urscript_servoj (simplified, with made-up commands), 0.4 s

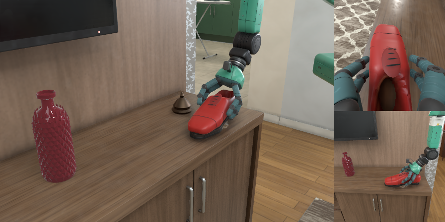R joints 12 47 131 122 40 -100, 533 36 832, 48 45 -75, 80 -58 16, 88, tips 18 -52 147, 18 53 147, -18 53 146, -18 -53 147. Torso joints 792. Camera 736 998 1231, -4 -92 -39, -100 5 -2
servoj([0.2155, 0.8156, 2.2781, 2.1228, 0.6902, -1.7534])
rq_move(76)
set_thumb([0.018, -0.052, 0.147])
set_index([0.018, 0.053, 0.147])
set_middle([-0.018, 0.053, 0.146])
set_ring([-0.018, -0.053, 0.147])
set_torso([0.792])

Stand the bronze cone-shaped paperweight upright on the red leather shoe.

servoj([0.2352, 0.7562, 2.2993, 2.0621, 0.6728, -1.7007])
rq_move(80)
set_thumb([0.018, -0.048, 0.147])
set_index([0.018, 0.048, 0.147])
set_middle([-0.018, 0.048, 0.146])
set_ring([-0.018, -0.050, 0.147])
